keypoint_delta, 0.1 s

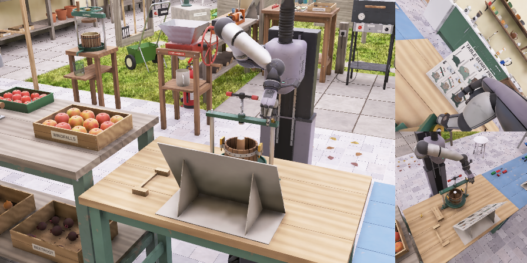R 257 667 1604, 0 100 -1, -41 -1 -91, 32, tips 23 6 104, 13 65 105, 6 36 62, -9 34 55. Base. Camera 938, -1 40 92, 100 2 0

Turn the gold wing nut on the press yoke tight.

R513500495486500470512500529t493535492i503471491m500500497r500500498 B500500500
